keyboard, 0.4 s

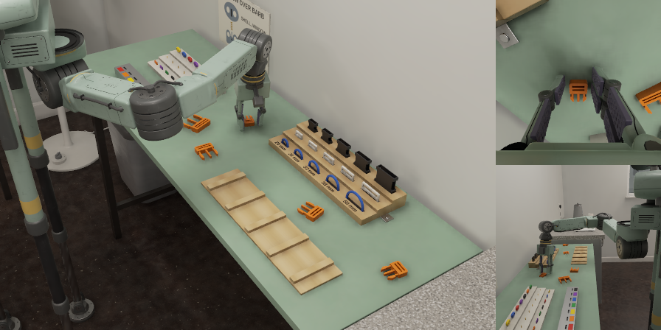R 8 878 1370, -3 99 17, -98 0 -21, 40. Base. Camera 901, 0 60 80, 100 0 0

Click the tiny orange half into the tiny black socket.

> x20
